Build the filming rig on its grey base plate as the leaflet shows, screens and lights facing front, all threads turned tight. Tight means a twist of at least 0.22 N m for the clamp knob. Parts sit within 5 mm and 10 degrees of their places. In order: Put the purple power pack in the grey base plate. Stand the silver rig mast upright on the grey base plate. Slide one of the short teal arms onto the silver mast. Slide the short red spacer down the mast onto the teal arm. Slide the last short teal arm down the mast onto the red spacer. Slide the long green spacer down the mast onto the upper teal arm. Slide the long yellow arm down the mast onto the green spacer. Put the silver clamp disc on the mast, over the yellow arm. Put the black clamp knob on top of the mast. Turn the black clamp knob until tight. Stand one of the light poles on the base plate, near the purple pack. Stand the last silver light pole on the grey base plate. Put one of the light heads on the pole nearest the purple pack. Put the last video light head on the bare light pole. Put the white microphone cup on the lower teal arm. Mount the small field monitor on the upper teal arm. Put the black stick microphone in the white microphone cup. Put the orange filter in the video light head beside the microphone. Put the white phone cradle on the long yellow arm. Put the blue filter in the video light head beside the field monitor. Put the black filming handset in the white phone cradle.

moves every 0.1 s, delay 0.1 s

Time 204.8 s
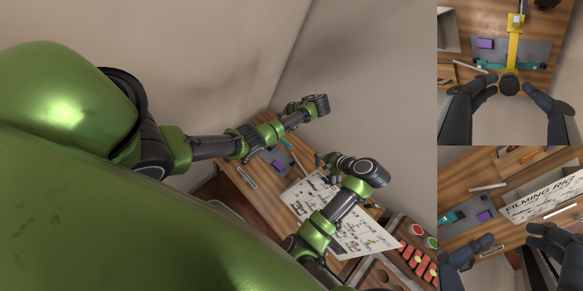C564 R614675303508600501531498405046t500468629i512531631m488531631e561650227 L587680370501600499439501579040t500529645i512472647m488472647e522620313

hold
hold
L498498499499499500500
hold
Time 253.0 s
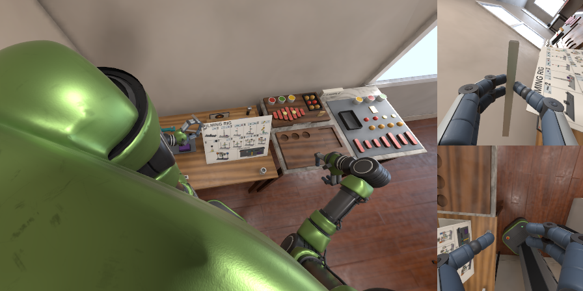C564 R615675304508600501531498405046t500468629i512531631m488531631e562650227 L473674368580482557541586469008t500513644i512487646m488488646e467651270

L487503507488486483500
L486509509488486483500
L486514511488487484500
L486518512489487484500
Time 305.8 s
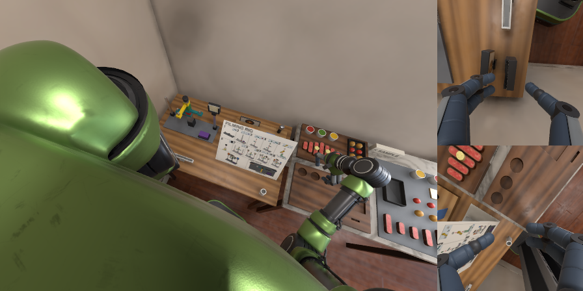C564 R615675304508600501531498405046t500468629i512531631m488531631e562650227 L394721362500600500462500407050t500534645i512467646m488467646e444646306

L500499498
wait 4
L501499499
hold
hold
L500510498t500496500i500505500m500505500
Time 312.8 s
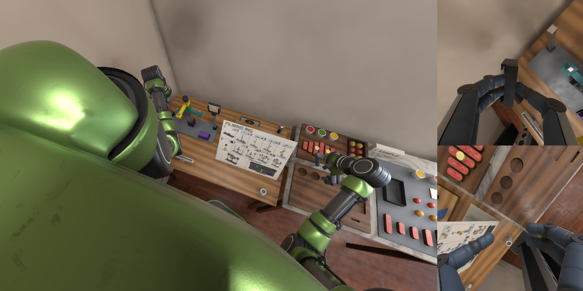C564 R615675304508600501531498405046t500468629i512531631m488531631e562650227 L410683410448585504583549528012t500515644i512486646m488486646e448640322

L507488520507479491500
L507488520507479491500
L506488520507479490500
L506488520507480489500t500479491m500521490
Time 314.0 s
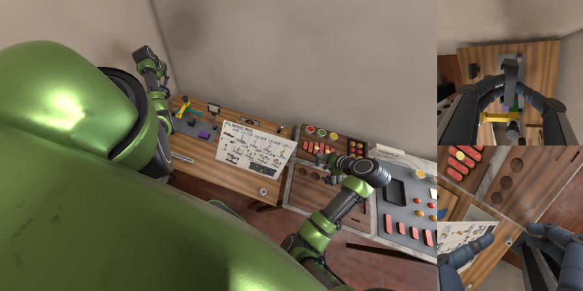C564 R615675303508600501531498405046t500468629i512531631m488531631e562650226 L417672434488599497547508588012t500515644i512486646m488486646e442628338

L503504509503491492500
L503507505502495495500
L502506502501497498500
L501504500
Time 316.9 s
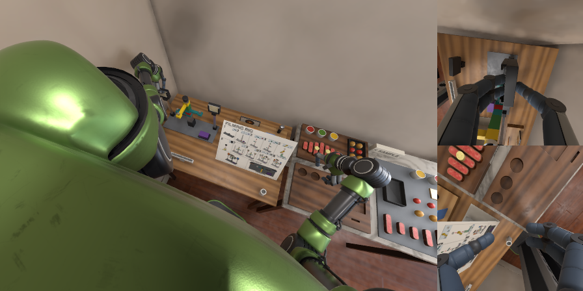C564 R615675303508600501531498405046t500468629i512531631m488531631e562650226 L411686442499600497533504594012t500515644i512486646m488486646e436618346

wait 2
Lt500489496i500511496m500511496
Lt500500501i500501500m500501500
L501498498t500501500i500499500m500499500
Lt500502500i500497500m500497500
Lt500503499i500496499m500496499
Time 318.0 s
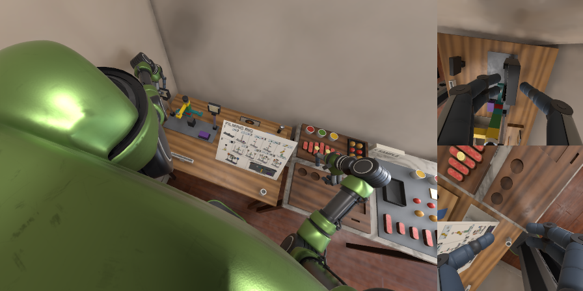C564 R615674303509600501532498405046t500468629i512531631m488531631e562650226 L411685441499600496533504594031t500525645i512476646m488477646e436618346

R497493503498488487500 L504470494m500490500
R497492503498486485500 L512470489
R497492503498485484500 L521473482500501500500
R498492504498484484500 L533478473500504500500
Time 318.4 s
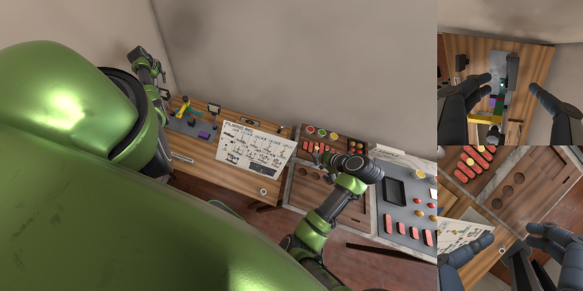C564 R614672305525597501545489411046t500468629i512531631m488531631e560651226 L413675440499600497533503594063t500541645i512461646m488461647e437621344

R498492504497484484500 L542484465500507500500
R498492504497483484500 L549488459499511499500
R498492503497483484500 L552491456499515499500
R497492503497483484500 L553494455499518499500
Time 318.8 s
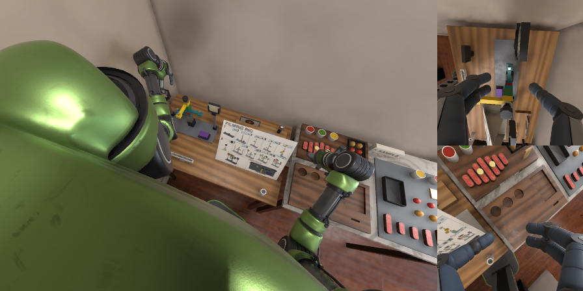C564 R614670307541591504557478421046t500468629i512531631m488531631e558651225 L425671430499600497539503592064t500541645i512460646m488460647e444632334

R497491504497483484500 L553497455500520499500
R497492504496483485500 L552501455500520499500
R497492504496483485500 L551506455500520499500
R498492504496483485500 L550513454499519499500
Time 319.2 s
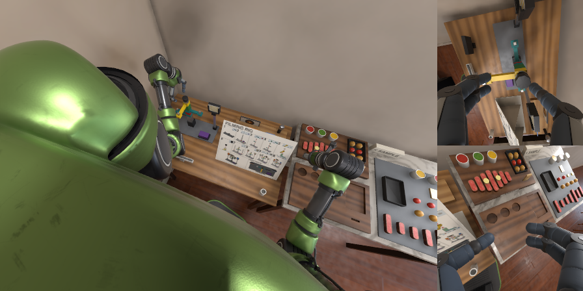C564 R613667309557581511567461437046t500468629i512531631m488531631e556651223 L445669413499600498561503579064t500541645i512460646m488460647e451641322

R498492503495483485500 L549517453499518499500
R498492503495482485500 L547520453500517499500
R498492503495482485500 L547521453500516499500
R498492503495482486500 L547521453500516499500
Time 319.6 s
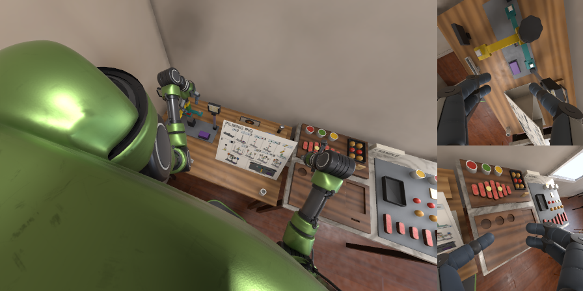C564 R613664311567572518570447452046t500468629i512531631m488531631e554652221 L460675400499600498575503566064t500541645i512460646m488460647e457647308

R498492504494483486500 L547521453500516499500
R499492504494483486500 L547521453500517499500
R499492504493482486500 L547521453500517499500
R499492503493482486500 L547522453500517499500
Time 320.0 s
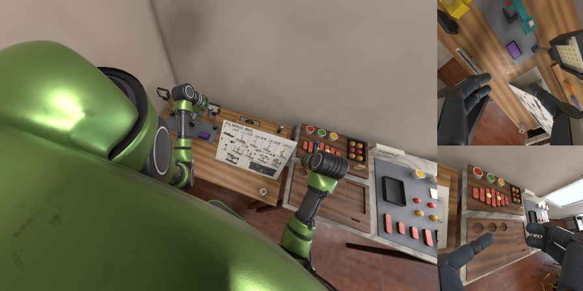C564 R612661313574560530567431473046t500468629i512531631m488531631e552652220 L478683382499600499588502548064t500541645i512460646m488460647e461651293

R498492503493482487500 L546522454500516499500
R498491504493482487500 L546521454500516499500
R498491504493482487500 L546521453500516499500
R498491504492482487500 L546521453500517499500
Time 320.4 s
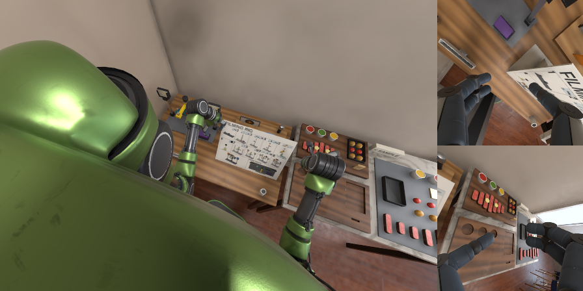C564 R612658315575551542559419494046t500468629i512531631m488531631e552652218 L494691366499600499595501530064t500541645i512460646m488460647e461652280

R499491504492482487500 L546522454500517499500
R499491504491483487500 L546522454500517499500
R499491504491483488500 L546522454500516499500
R498491504491483488500 L546522453500516499500
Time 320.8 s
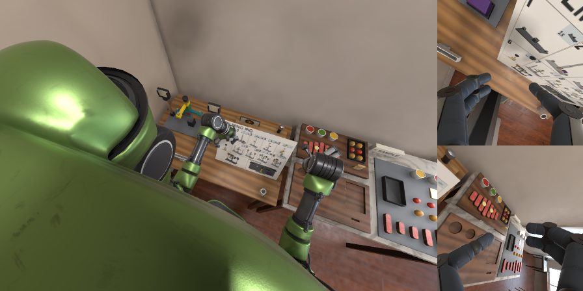C564 R612655317572545553545412514046t500468629i512531631m488531631e551652218 L510699350499600500599501510064t500541645i512460646m488460647e457652272

R499490504491482488500 L545523453500516499500
R499490504490482488500 L545524453499516499500
R499490504489482489500 L545524453499515499500
R499491505489483489500 L545524453500515499500
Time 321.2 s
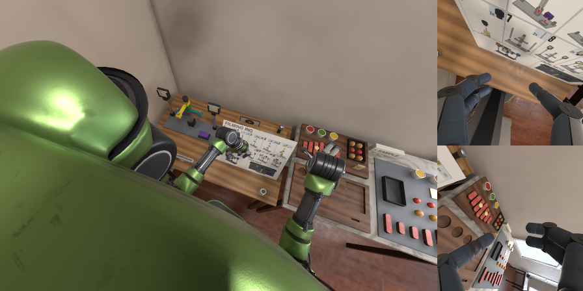C564 R611651319566542563527409532046t500468629i512531631m488531631e551652218 L526707334499600500600501491064t500541645i512460646m488460647e453651270

R499491505489483489500 L545524453500515499500
R499490505489483489500 L545524454500516498500
R499490505489483489500 L545524454499516498500
R499490505488483490500 L545524454499516498500
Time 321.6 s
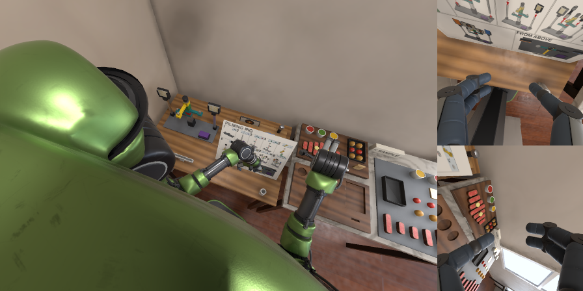C564 R611648322557543570507412548046t500468629i512531631m488531631e552652221 L541715318499600500596501472064t500541645i512460646m488460647e453652274

R499490505488483490500 L545524453500515499500
R499489505487483490500 L544523455500514499500
R498489505487483490500 L541521458500513499500
R498489505487484491500 L533517466499510499500
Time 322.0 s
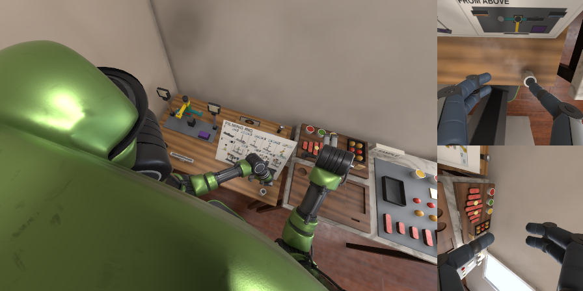C564 R610645324548547574486421560046t500468629i512531631m488531631e554651224 L556724302499600501590501456064t500541645i512460646m488460647e460652279

R498490505488485492500 L525512474499508499500
R498491504490487493500 L516508483
R498493503492490494500 L509504490
R499495502495494496500 L504502495500501499500
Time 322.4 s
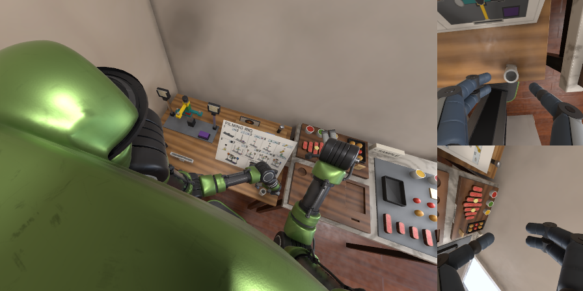C564 R610642325540553575469431565046t500468629i512531631m488531631e556650230 L564728294500600500585500448064t500541645i512460646m488460647e468652281

L501500498
hold
R499500499
hold
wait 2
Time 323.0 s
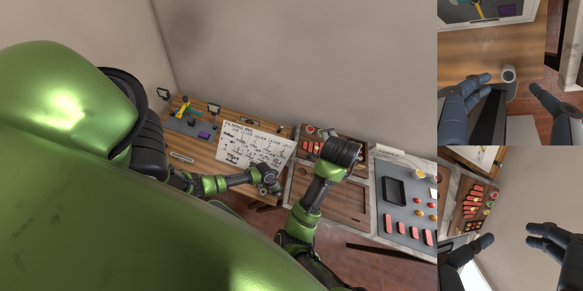C564 R610642326538555574464435567046t500468629i512531631m488531631e556650231 L566729293501600500585500447064t500541645i512460646m488460647e469652281

hold
R498499499 L498499500
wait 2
L499500500
hold
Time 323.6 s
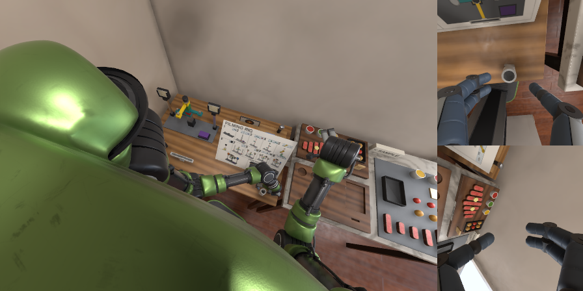C564 R609642326538555574464435567046t500468629i512531631m488531631e556650231 L565729293501600500585500447064t500541645i512460646m488460647e469652281

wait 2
L499511499t500495500i500505500m500505500
L499522499500499501500
L499529499t500495500i500505500m500505500
L499528500t500495500i500505500m500505500
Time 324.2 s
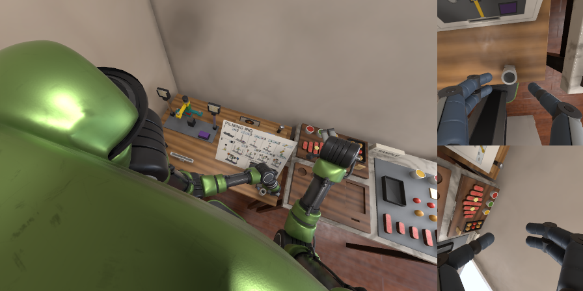C564 R609642326538555574464435567046t500468629i512531631m488531631e556650231 L565732293500600500585500448058t500538646i512463646m488463647e470652282

L499522500t500495500i500505500m500505500
L499515500t500495500i500505500m500505500
L499509499t500495500i500505500m500505500
L499505499t500495500i500505500m500505500
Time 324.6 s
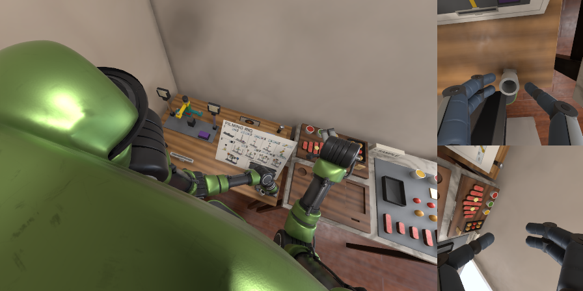C564 R609642326538555574464435567046t500468629i512531631m488531631e556650231 L565740294499600500585500448048t500533646i512468647m488468647e473651282

Lt500495500i500505500m500505500
Lt500495500i500505500m500505500
Lt500495500i500505500m500505500
L499500500t500495500i500505500m500505500
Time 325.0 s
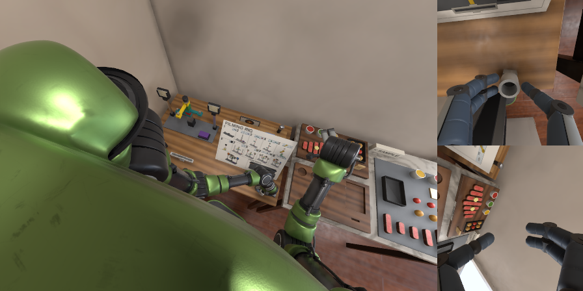C564 R609642326538555574464435567046t500468629i512531631m488531631e556650231 L565742293500600500585500448036t500527646i512474647m488474647e474651282

Lt500495500i500505500m500505500
Lt500498500i500505500m500505500
Lt500495498i500503499m500504499
Lt500485494i500510496m500511496
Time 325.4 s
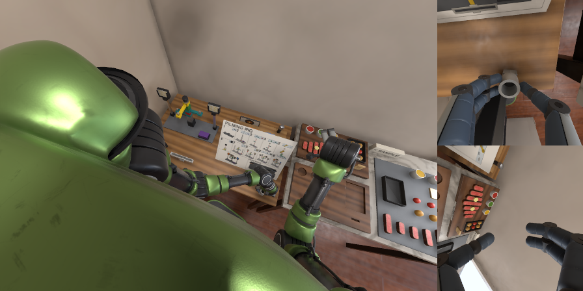C564 R609642326538555574464435567046t500468629i512531631m488531631e556650231 L565742294500600500585500448028t500523646i512478647m488478647e474651282

Lt500476489i500517493m500517493
Lt500474488i500520493m500520492
Li500519493m500521492
L500498499t500482493i500515495m500517494
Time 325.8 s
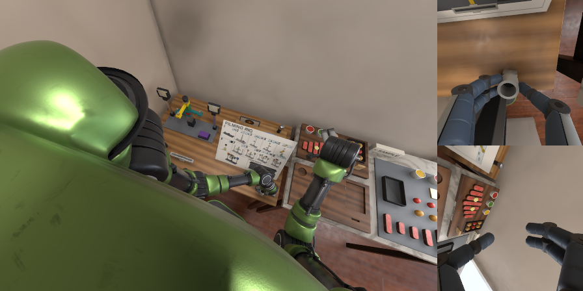C564 R609642326538555574464435567046t500468629i512531631m488531631e556650231 L565742294500600500585500448024t500520644i512480646m488478646e474651282

L499492499t500484495i500513496m500516495
L499484500
L496475503
L493468507
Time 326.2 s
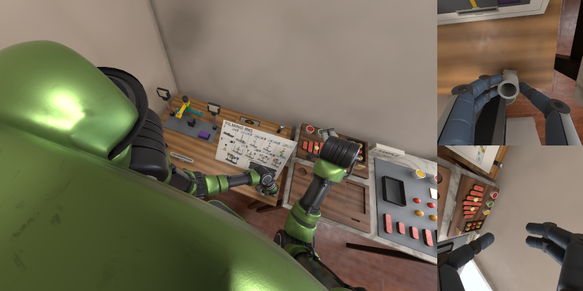C564 R609642326538555574464435567046t500468629i512531631m488531631e556650231 L565739294500600500585500448025t500521645i512480646m488478647e473651282

L486463514500498500500
L480460522500496500500
L473459530500494501500t500481492i500515495m500518494
L467459536500491501500t500478491i500517494m500520493
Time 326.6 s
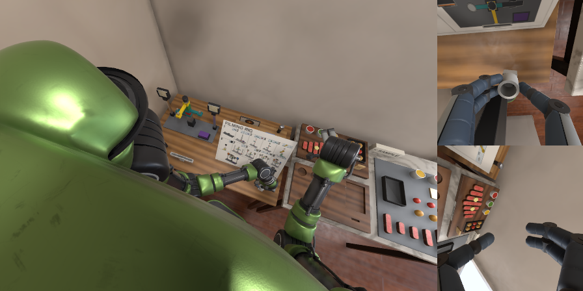C564 R609642326538555575464435567046t500468629i512531631m488531631e556650231 L560726299500600500587500450025t500521645i512480646m488478647e466652281

L464459540500489501500t500476489i500519493m500522492
L463459541500487501500
L462459542500486501500
L462460542500486502500t500477490
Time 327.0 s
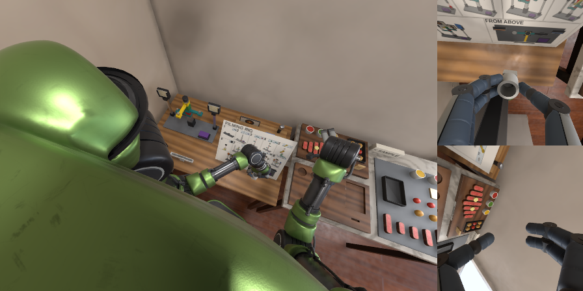C564 R610642326538555575464435567046t500468629i512531631m488531631e556650231 L549712313500600499593500462024t500520644i512480646m488478647e458652278

L462459542500486502500
L462460541501486502500
L462460542501485501500
L462461542501485501500
